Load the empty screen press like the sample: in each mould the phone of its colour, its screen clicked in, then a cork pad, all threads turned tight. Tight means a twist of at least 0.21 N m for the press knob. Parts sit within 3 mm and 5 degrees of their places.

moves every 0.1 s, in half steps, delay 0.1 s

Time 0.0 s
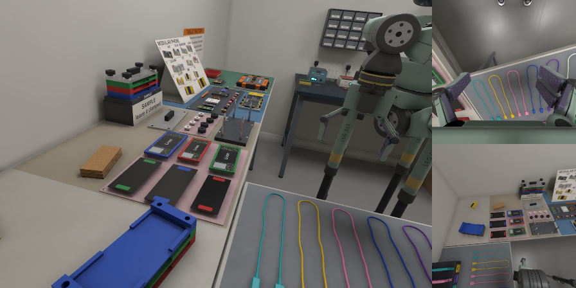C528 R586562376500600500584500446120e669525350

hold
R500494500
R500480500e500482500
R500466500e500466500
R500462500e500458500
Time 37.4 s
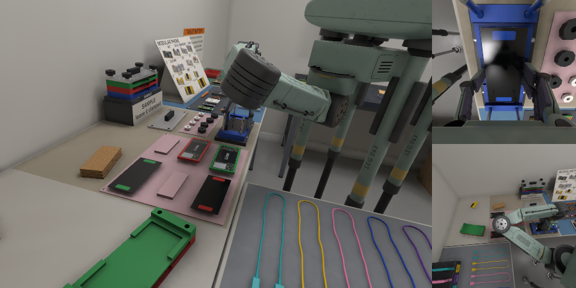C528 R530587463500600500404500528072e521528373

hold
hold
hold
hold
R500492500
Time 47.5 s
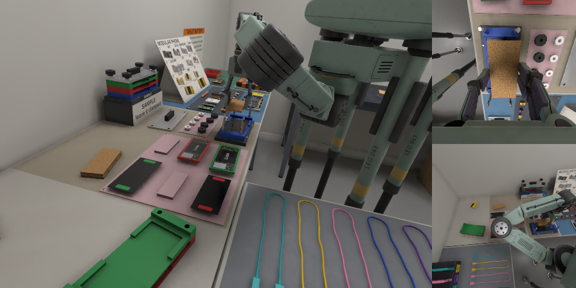C528 R528571462499600500404499527055e525520372

R509572508e485528503
R502552501e491522498
R500536500e495514496
R500520500
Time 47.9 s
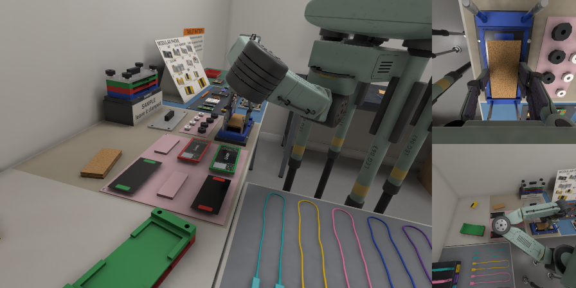C528 R529584463500600501404499527055e523525372

R500506500500500500500
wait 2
R500502500
R500506500
R500508500
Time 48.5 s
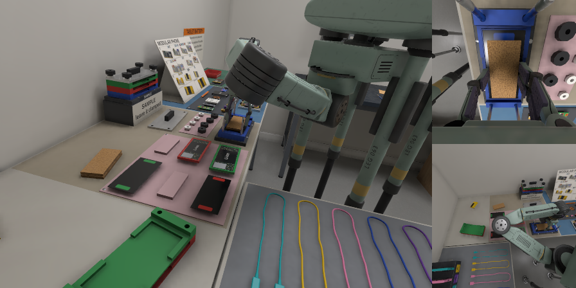C528 R529585463500600500404499527055e522525372

R500508500
hold
hold
R500502500500500500511
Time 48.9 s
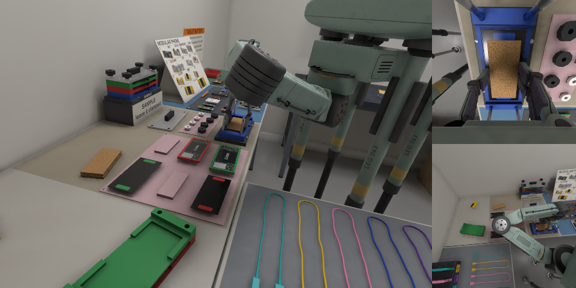C528 R530586463500600500404500527055e522526373

hold
hold
hold
hold
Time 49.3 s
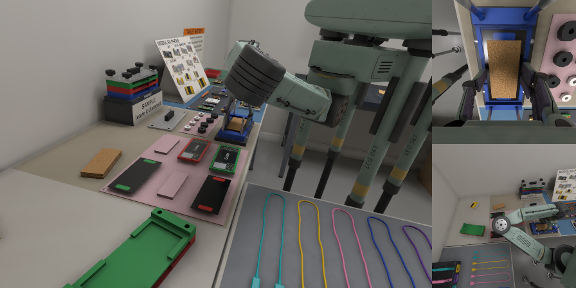C528 R530586463500600500404500527066e522526373

hold
R500476497500500500538
R496450492
R489428470
R482418448498502499500e546490458
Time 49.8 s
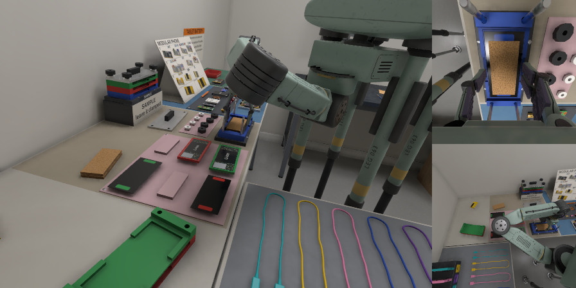C528 R529579462500600501404499527076e525524370

R476420427498504499500
R472432416e562512442
R470462406498504499500e580508437
R465484396498506499500e600500435
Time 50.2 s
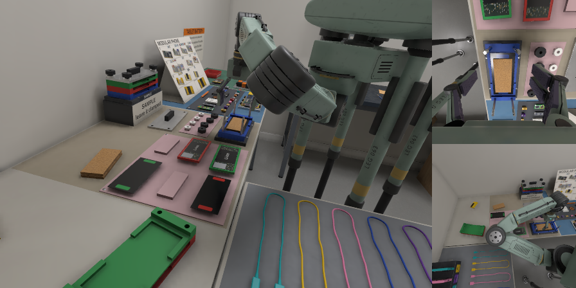C528 R524564446500600501404500529104e539526357

R464500391e606502440
R464506391499504502500e604502452
R464510394499506502500e599496464
R463512392e587500472
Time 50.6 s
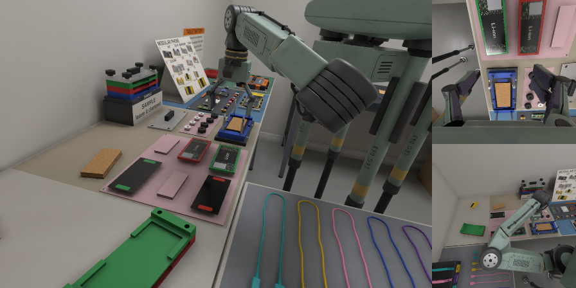C528 R516564424500600501406500533104e561526346

R463514392497504500500e576498481
R464514394497504500500e566498488
R464514394499504502500e553506490
R463514392499506502500e548496493
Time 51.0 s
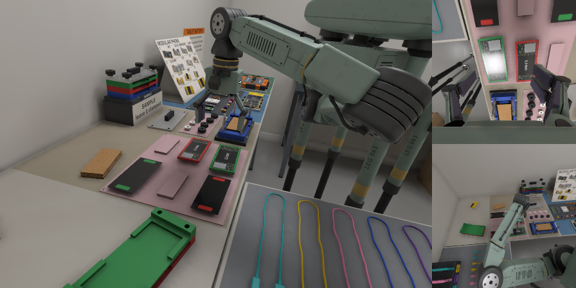C528 R508567401501600500407500536104e575527342

R461514391e535498496
R463512392499504502500e522510495
R464514394499504502500e508522494
R463514392497506500500e501524493
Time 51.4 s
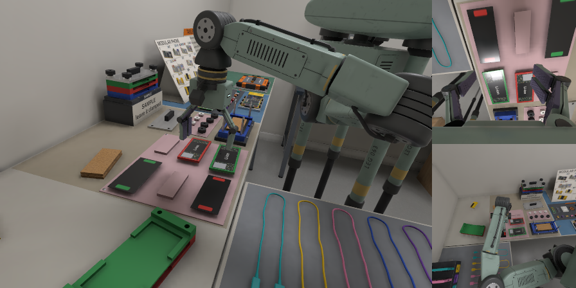C528 R500570379500600501408500539104e580529341

R463514392e497500500
R463516392499504502500e496484505
R462514394499506502500e489492504
R462514394e476508501
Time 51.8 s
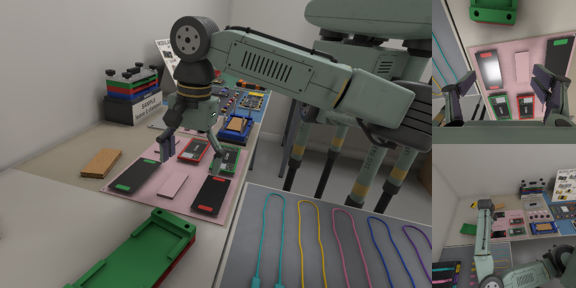C528 R492572356500600501409500542104e579529341

R462514394497504500500e469514500
R463514392497504500500e462512502
R460514393499506502500e455514504
R462516397e448516506
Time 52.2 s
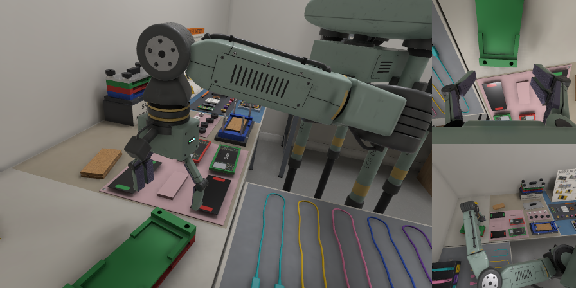C528 R484575333501600501411500545104e571532342

R469516413496504502500e452512507
R475516434496504502500e458512506
R482516459e475508505
R490516487
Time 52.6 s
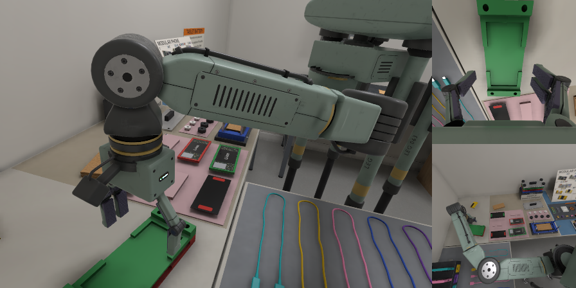C528 R479578316500600501412500548104e563535343

R496512499
R497506500
hold
hold
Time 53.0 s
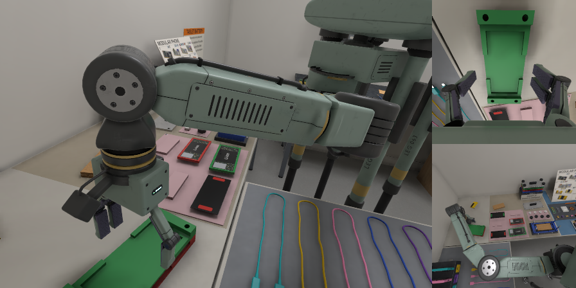C528 R478580315500600500412500548104e563535343

hold
R499514502
R497526500
R498534499
R500532500
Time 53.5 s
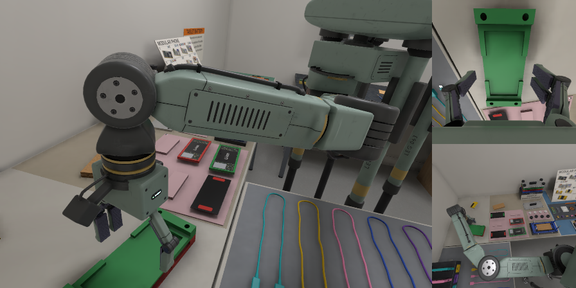C528 R477584316500600500412500548104e563538342

R500528500
R500522500
R500514500
hold
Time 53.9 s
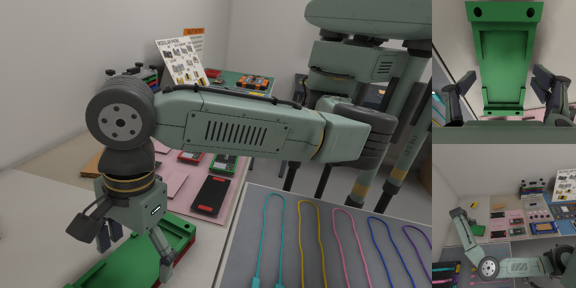C528 R477589316500600500412500548104e563540342

hold
R500498500500500500482
hold
hold
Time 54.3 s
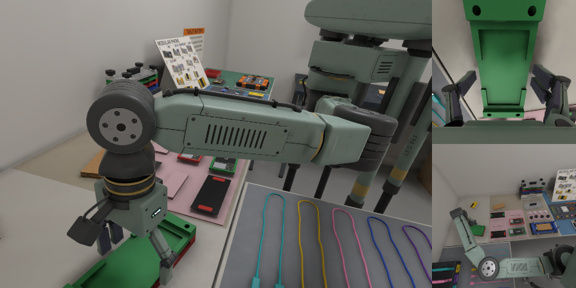C528 R477590316500600500412500548100e563540342

hold
hold
hold
R500500500500500500493
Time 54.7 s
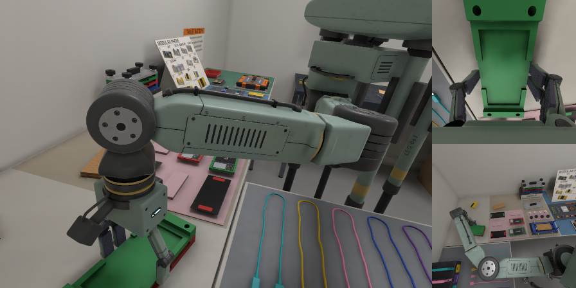C528 R477590316500600500412500548092e563540342

R500500500500500500504
hold
hold
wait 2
R500482500
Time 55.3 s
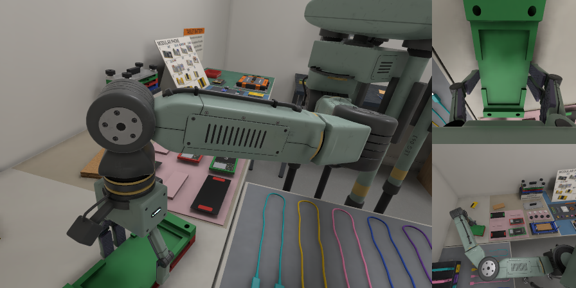C528 R477590316500600500412500548091e563540342

R500458500e498474506
R500430500e489460509
R496414502e480456514
R471438515e463472519
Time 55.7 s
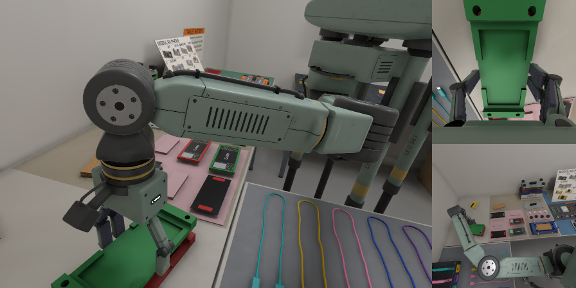C528 R478579315500600500412500548091e561534344

R445478527500498500500e442488522
R429520534498496499500e435506524
R425544536500496500500e435520524
R425554536500496500500e435528527
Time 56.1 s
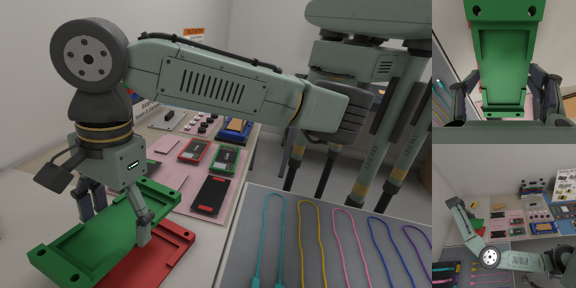C528 R466577321501600500411501547091e549534349

R424556537499496502500e431528528
R432552534499496502500e441526529
R447546526
R467536514
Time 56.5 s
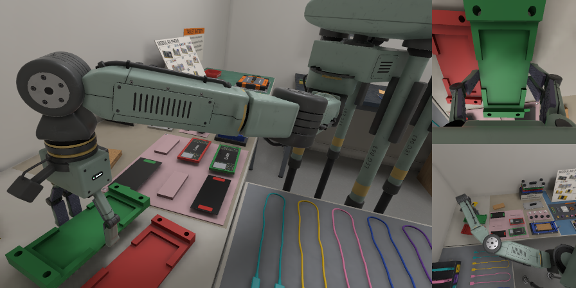C528 R451588329501600500410500544091e536540355

R486528507
hold
R500502500
hold
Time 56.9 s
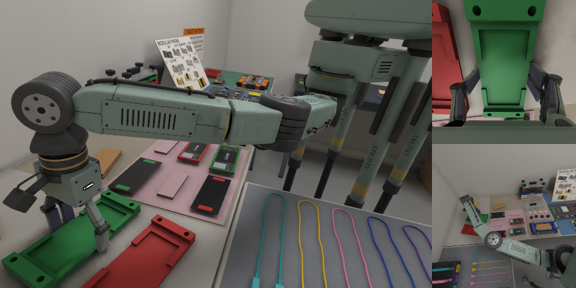C528 R448593330500600500410500544091e535542356

hold
R500506500
R500510500
R500510500
